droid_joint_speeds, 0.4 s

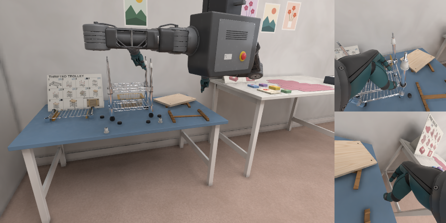R joints 14 56 -40 128 14 -102 104, 428 -319 169, 6 2 -100, 56 -83 2, 25, tips 15 19 124, 15 75 126, 6 44 74, -10 40 66. L joints 93 78 -94 128 80 -45 54, 475 193 372, -6 -45 -89, -99 16 -2, 26, tips 15 -19 125, 16 -75 126, 6 -44 74, -10 -41 66. Torso joints 286. Base. Camera -684 762 529, 78 -52 -34, -54 -84 2

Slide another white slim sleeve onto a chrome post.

[0.00, 0.00, 0.00, 0.00, 0.00, 0.00, 0.00, 0.74, 0.000, 0.000, 0.000, 0.000, 0.000, 0.000, 0.000, 0.000, 0.000, 0.000, 0.000, 0.000, -0.49, 0.20, -0.25, 0.15, -0.60, 0.48, 0.01, 0.74, 0.000, 0.000, 0.000, 0.000, 0.000, 0.000, 0.000, 0.000, 0.000, 0.000, 0.000, 0.000, 0.000, 0.000, 0.000, 0.000]
